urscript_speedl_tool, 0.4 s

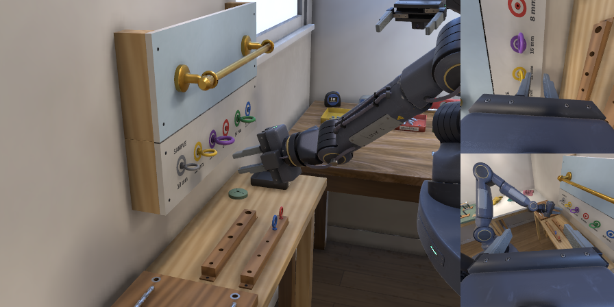R 405 180 1259, -60 35 -72, -77 2 64, 110. L 15 427 1050, -80 36 48, 32 93 -17, 24. Camera 638, -1 36 93, 100 3 0

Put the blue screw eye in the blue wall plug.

speedl(in_tool([0.000, 0.000, 0.000, 0.00, 0.00, 0.00]), a=5) # right
rq_move(0) # right
speedl(in_tool([0.056, 0.083, -0.024, -0.69, 0.18, -0.16]), a=5) # left
rq_move(199) # left
